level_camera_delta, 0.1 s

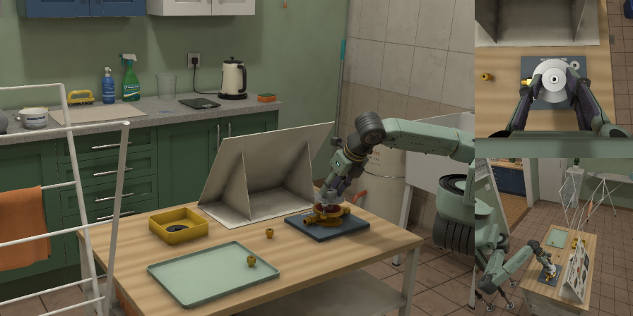R 287 562 1434, -27 86 43, 85 0 53, 42. Base. Camera 681, 1 31 95, 100 -3 0

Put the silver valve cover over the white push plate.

R500503500500500500491 B500500500
